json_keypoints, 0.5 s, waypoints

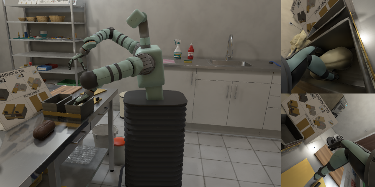R 520 -101 241, 0 0 -100, 100 0 0, 81, tips 13 -10 103, 18 89 104, 3 90 105. L 442 151 25, 0 0 -100, -92 -39 0, 58, tips 13 -4 105, 18 -74 105, 3 -75 106. Base. Camera 90 1442 538, -1 -96 -29, -100 1 2
{"right": {"points": [520.0, -100.6, 360.7, 469.4, -100.6, 240.8, 570.0, -100.6, 240.5], "thumb": [12.6, -10.3, 103.3], "index": [17.8, 89.0, 104.3], "middle": [3.4, 89.6, 105.3]}, "left": {"points": [442.5, 150.4, 145.3, 406.4, 135.3, 25.3, 478.0, 165.8, 25.2], "thumb": [12.9, -4.0, 105.0], "index": [17.6, -74.1, 105.5], "middle": [3.1, -74.6, 105.8]}, "base": [0.0, 0.0, 0.000]}

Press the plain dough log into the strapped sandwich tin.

{"right": {"points": [520.0, -100.5, 360.8, 469.5, -100.4, 240.9, 570.1, -100.5, 240.7]}, "left": {"points": [442.7, 150.6, 203.4, 405.7, 135.1, 83.4, 479.2, 166.4, 83.3], "thumb": [12.9, -2.0, 104.5], "index": [17.7, -76.7, 105.5], "middle": [3.5, -76.7, 105.3]}, "base": [0.0, 0.1, 0.000]}
